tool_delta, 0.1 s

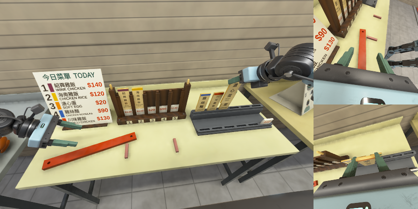R 350 288 443, -8 72 69, 99 0 12, 51. L -325 423 261, 77 61 17, 22 0 -98, 69. Base. Head -7 44. Camera 1364, 0 70 72, 100 0 0

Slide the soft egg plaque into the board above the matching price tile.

R508448493501500500489 L500500500 B500500500
